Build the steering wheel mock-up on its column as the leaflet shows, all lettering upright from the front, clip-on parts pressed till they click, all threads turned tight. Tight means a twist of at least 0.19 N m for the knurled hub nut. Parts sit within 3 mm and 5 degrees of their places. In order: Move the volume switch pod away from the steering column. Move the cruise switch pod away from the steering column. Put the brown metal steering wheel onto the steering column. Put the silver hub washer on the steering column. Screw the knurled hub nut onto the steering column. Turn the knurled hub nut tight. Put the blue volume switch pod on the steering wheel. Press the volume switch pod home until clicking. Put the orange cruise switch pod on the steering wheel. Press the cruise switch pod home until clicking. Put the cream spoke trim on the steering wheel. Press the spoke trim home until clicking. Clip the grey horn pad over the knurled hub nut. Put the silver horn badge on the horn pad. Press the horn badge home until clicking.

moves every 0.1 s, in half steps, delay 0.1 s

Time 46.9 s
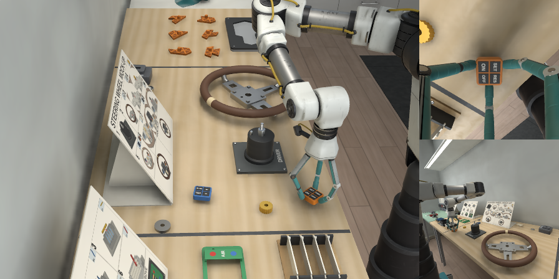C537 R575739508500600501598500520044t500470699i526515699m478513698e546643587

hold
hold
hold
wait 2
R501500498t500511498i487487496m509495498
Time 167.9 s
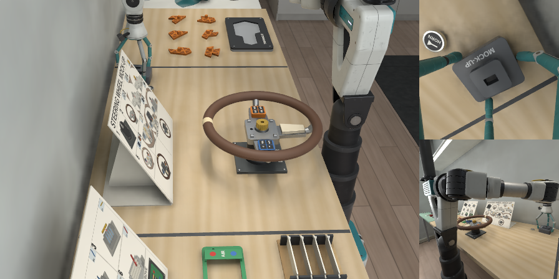C537 R437738683500600500454500589098t500445700i548528699m451529700e527655693

Rt500505500i492495500m508494500
Rt500511499i485491499m516490499
Rt500514498i482489498m518489498
hold
Rt500513499
hold
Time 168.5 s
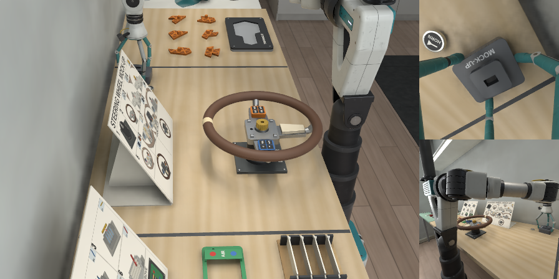C537 R437738683500600500454500589094t500447699i546526699m453528700e527655693

Rm517489498
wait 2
R505474491
R507448483
R517416466500494500500
R530398448500488500500
R551400423500476500500
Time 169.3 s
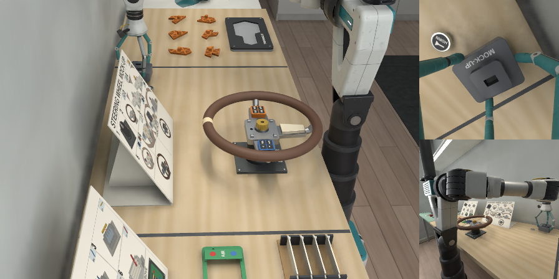C537 R439730680499600500453500588094t500447699i546526699m453528700e528650696

R572414403500466500500
R590434388501458498500
R601448381501452498500
R609456376499450497500
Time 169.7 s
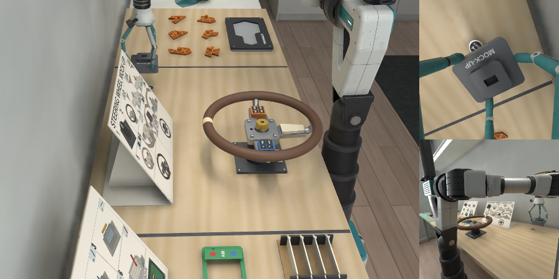C537 R450717665499600501437499578094t500447699i546526699m453528700e533646701

R610458374499448497500i484491498m516488498
R610458374499448497500e504488505
R608460373499448497500e498488499
R608460373499448497500e488488489
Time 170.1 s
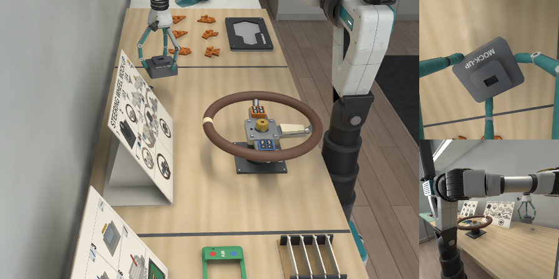C537 R467710645499600501418499557094t500447699i545527699m452527700e534644703

R610462374499448497500e480490479
R610460374499448497500
R610460374499448497500
R610460374499448497500
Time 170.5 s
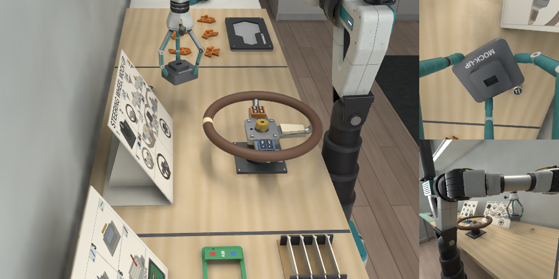C537 R484705624499600501405499530094t500447699i545527699m452527700e530643698

R607460375498446499500
R607460375498446499500
R607460375500448500500
R609462376501448498500
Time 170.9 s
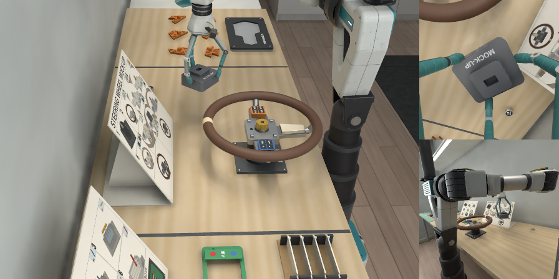C537 R501698604499600500400499501094t500447699i545527699m452527700e521641687

R609462376501448498500e446478397
R609460376499448497500e450472386
R609462376498448499500e459446384
R609474378498452499500e465444376
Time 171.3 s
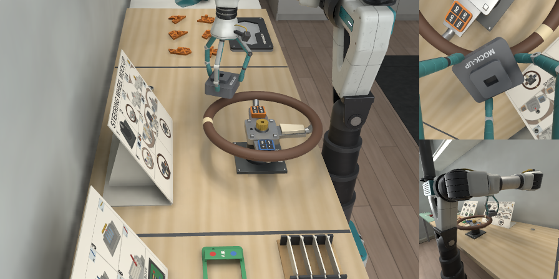C537 R519692584500600500404500472094t500447699i545527699m452527700e512635667

R608494385500456500500
R602524399500466500500
R591552418500476500500
R570562443498486499500i485490498m517489498
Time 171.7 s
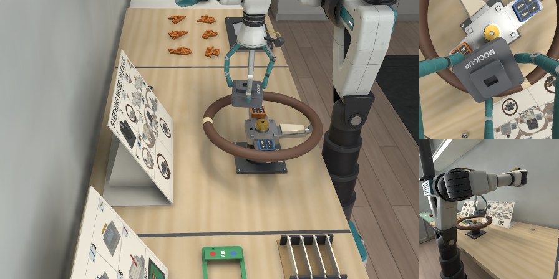C537 R536693566499600501413500450094t500447699i545527699m452527700e508631646

R548556465
R529540482
R514524492
hold
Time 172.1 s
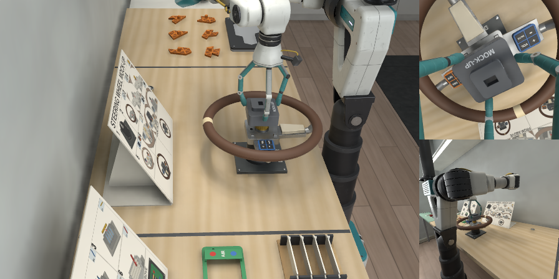C537 R543701560499600500416500446094t500447699i545526699m452527700e507635640

R504504498
hold
hold
hold
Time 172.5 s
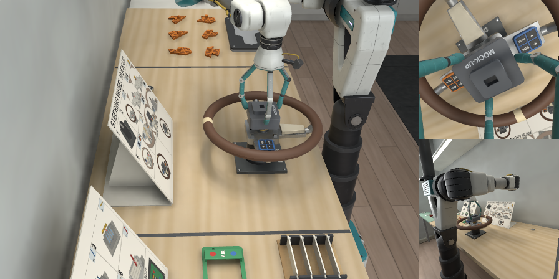C537 R543703560500600500416499446094t500447699i545526699m452527700e507636640

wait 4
R503500499
hold
hold
R501504498
R502510497501498498500
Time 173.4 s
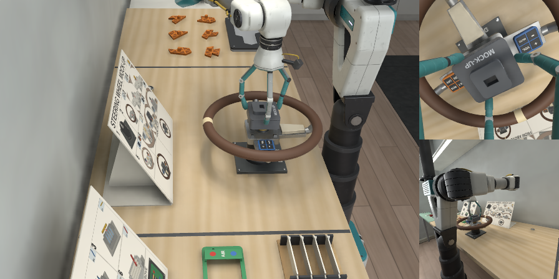C537 R543703560500600500416499446094t500447699i545526699m452527700e507636641

R502516497
R502520497
R501522498
R503524499
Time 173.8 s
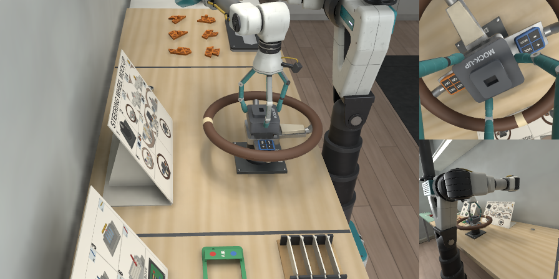C537 R543706560500600500416500446094t500447699i545526699m452527700e507638640

R503524499t499513500i486490499
R503522499
R502516497
hold
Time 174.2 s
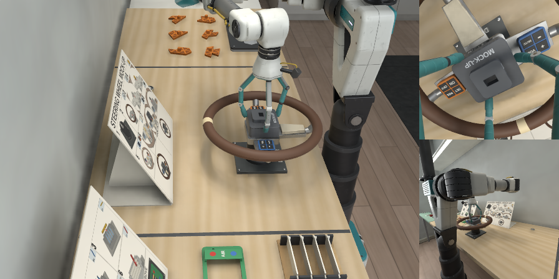C537 R543710560501600500416500446094t500446699i546526699m453527700e507641641

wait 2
R501504498t499522498i474485496m526482496
R501508498t499531495i463479492m537476492
R503514499t499532495i463479492m538476492
R503518499t499531496m538475492
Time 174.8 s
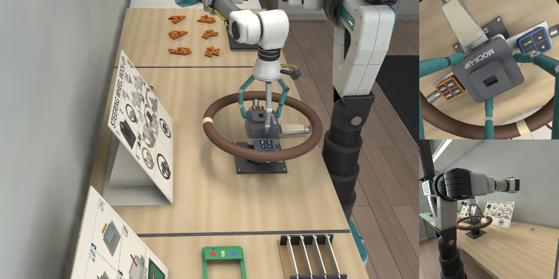C537 R543711560500600500416500446092t500448699i544525699m453527699e507641641

R501524498t499530496
R501530498502500501500t499530496i464478492
Ri463479492m539477492
hold
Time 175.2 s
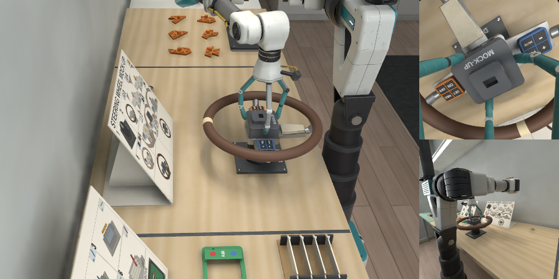C537 R544711560500600500416500445092t500448699i543525698m453527699e507641640

R500526500
R500524500
R500516500
R500508500
R500500500
R500496500
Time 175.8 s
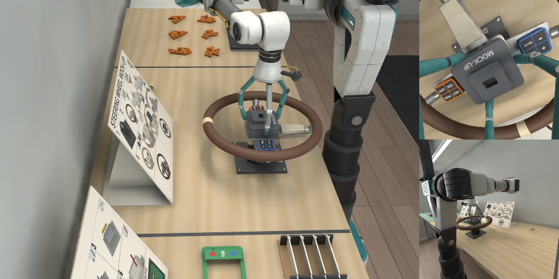C537 R544711560500600500416500446091t500448699i543525698m453528699e507641640

R502494501
hold
hold
hold
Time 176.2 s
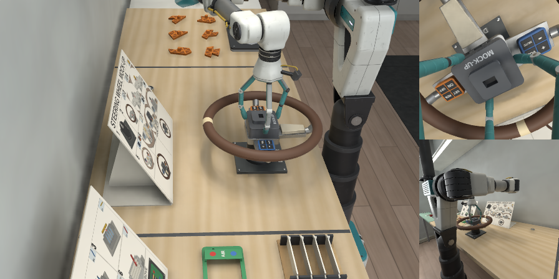C537 R544711560500600500416500446091t500448699i543525698m454528699e507641640

R500496500t500515499i481489498m520488498
Rt500499500i500500501m500500501
R500494500i501500500m499500500
R500490500t500499500i501501500m499501500
R501472503t500499500m499501500
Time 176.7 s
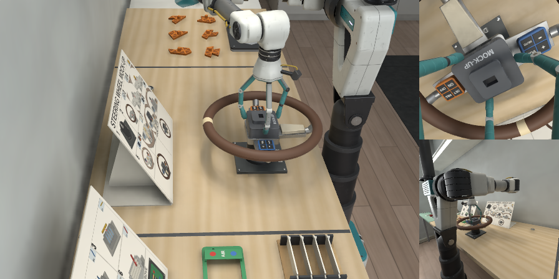C537 R543711560500600500416500446096t500445699i546526699m452529700e507641641

R499448509t500499500i501501500m498501500
R491418523500506500500t500493500i507505500m493503500
R481402540500512500500t500492500i508505500
R456410565500528500500t500495500i506503500m497501500e515450590
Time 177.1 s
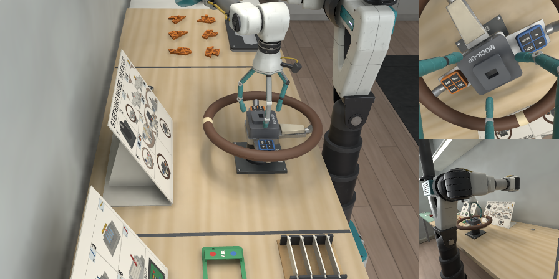C537 R542702562500600500415500447107t500440699i551530699m447531700e507635645

R432438586500544500500i501500500
R412478601500556500500
R400512609500564500500
R394534612503568499500
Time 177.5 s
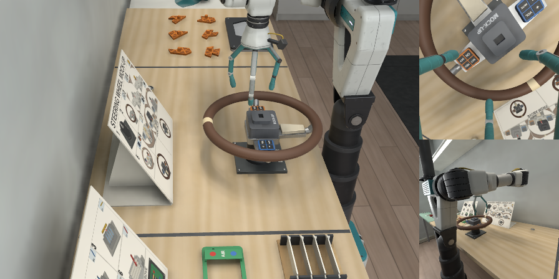C537 R531693576500600499405500469113t500437699i554531699m446532700e512632665

R391544613503570499500
R391548613502568501500
R391550613502568501500
R393548614502568501500
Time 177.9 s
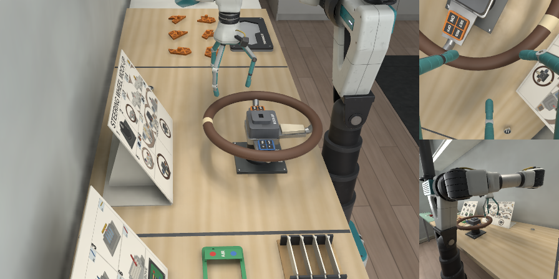C537 R513700595501600500400501507112t500437699i554531699m446532700e520638684

R391548613502570501500e557520586
R391548613501570503500
R391548613501570503500
R391546613501570503500
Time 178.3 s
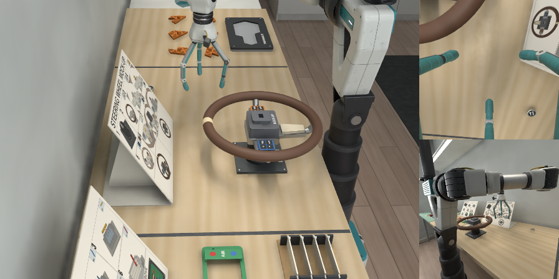C537 R494708613501600500411501545112t500437699i554531699m446532700e528641696

R391548613502568501500
R391548613502568501500
R391548613501568503500
R392548615501570503500
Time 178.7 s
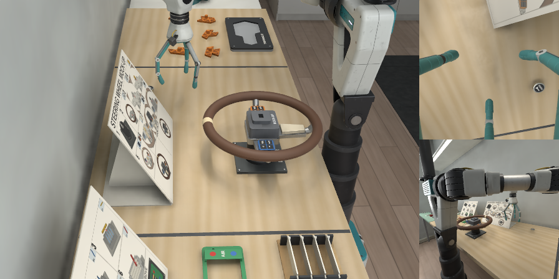C537 R476716632501600500434501575112t500437699i554531699m446532700e532644701

R393546614501568503500
R398544605502566501500
R408540595503560502500
R427530575502548504500
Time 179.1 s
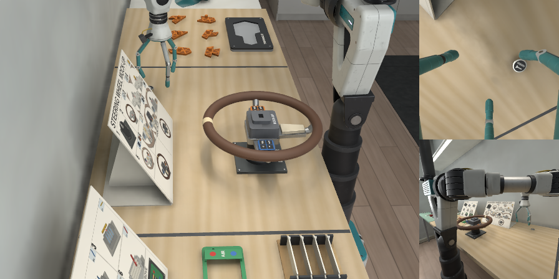C537 R458724650501600499468501595112t500437699i554531699m446532700e531648700

R447520555502534504500
R470510531501520503500
hold
hold
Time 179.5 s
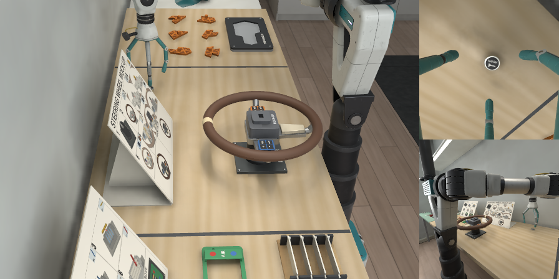C537 R450728659501600500486500599112t500437699i554531699m446532700e530649698

hold
hold
hold
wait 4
R503512499t500507501i495497501m504497500
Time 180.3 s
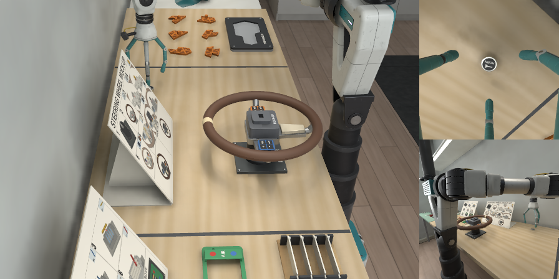C537 R449728659500600500487500599112t500437699i554531699m446532700e530649698

R504530500500502500500t500513501i490494501m509494500
R506548501500504500500t500513500i489494500m510494500
R504556500t500511500i490494500m510494500
R504556500t500512500i490494500m510494500e499522495
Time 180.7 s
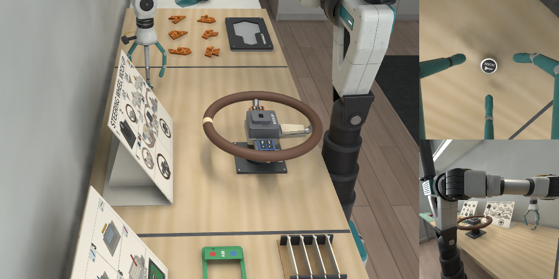C537 R450735660500600500488500599084t500452700i542524700m457525700e530651698

R504548500t500512500i490494500m510494500e498514496
R504532498t500512500i489494500m511494500e498510496
Rt500505500i495497500m509495500
Rt500504500i495497500m505498500
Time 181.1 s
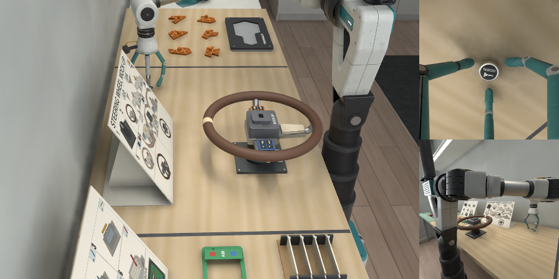C537 R450741660500600500489500599055t500467700i530517700m470517700e530653697

Rt500504499i495497499m504498499
Rt500512497i485492496m513493496
Rt500499500i499500500m501499500
Rt500501501i499499501m501499501
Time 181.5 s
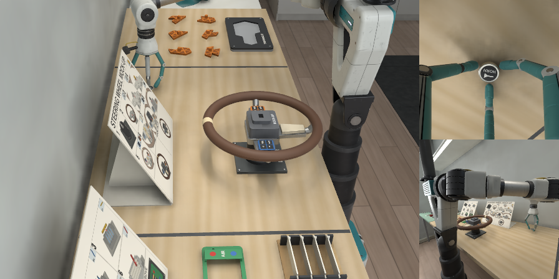C537 R450742660500600500489500599036t500475698i520512698m479512697e530653697

Rt500505502i499499502m502498502
Rt500511500i492495500m509495500
Rt500502499i496497499m504498499
Rt500505498i490494497m509495497
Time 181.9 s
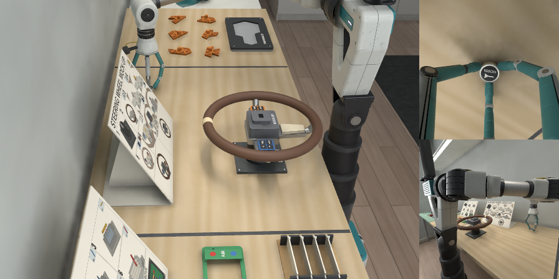C537 R450742660500600500489500599032t500478700i519511700m480511700e530653697

Rt500507497i489494496m511494496
Rt500508498i489495497m510495497
Rm510494497
hold
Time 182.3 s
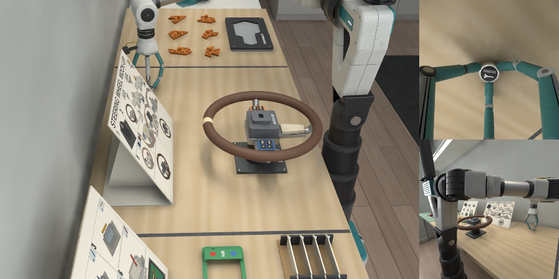C537 R450742660500600500489500599030t500479698i518510699m481511699e530653697

hold
R503474495
R504446489500498500500
R515412474500492500500
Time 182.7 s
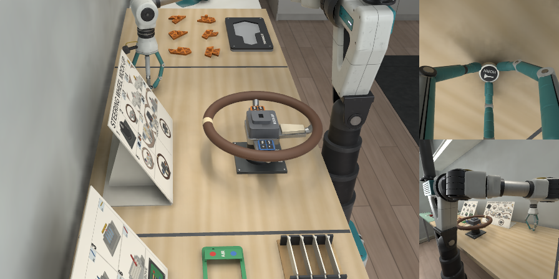C537 R450739659500600500488500599030t500479698i518510699m481511699e530652698

R527392458502480501500
R551392435502460501500
R573404413500440500500
R594426397501422498500
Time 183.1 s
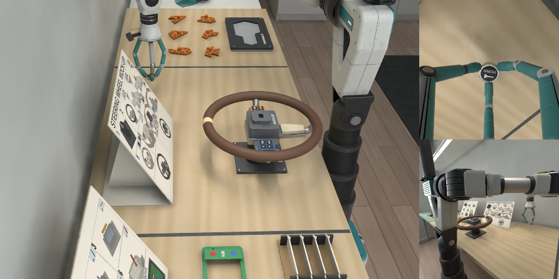C537 R456723650499600500470500596030t500479698i518510699m481511699e531646700

R607442386501412498500
R614452383501406498500
R617456381499404497500
R617458381499404497500
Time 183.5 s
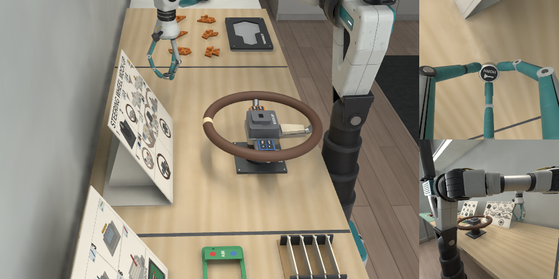C537 R473714632499600500427499569030t500479698i518510699m481511699e531643700

R617460381499402497500e479484476
R617460378501402498500
R618460379501402498500
R618458379501404498500
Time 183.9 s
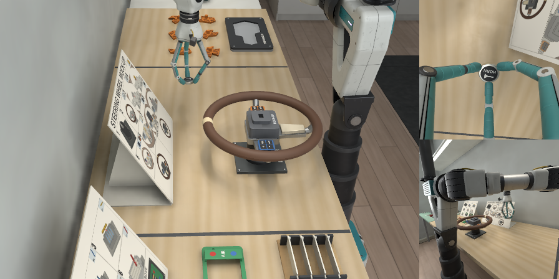C537 R492708613499600500402499520030t500479698i518510699m481511699e526640694

R617458381499404497500
R616458380499404497500
R616458380499402497500
R617460381501402498500e449476392
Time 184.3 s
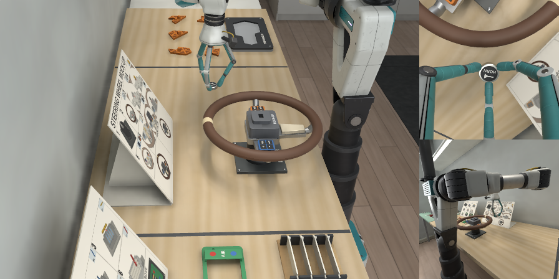C537 R511701593499600500406499466030t500479698i518510699m481511699e518637680

R617460381501402498500
R617460381500402500500
R616462382498404499500
R607478391499412497500
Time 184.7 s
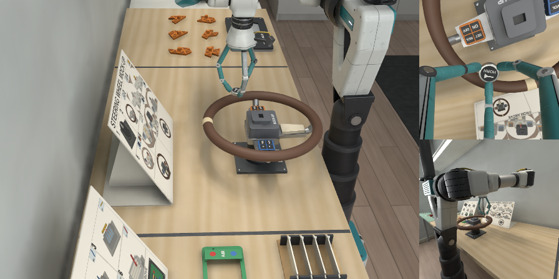C537 R530695574499600500438500422030t500479698i518510699m481511699e510633659

R593498403499426497500
R563522430501450498500t500506499i490494497m510493497
R536538458500472500500
R515538481
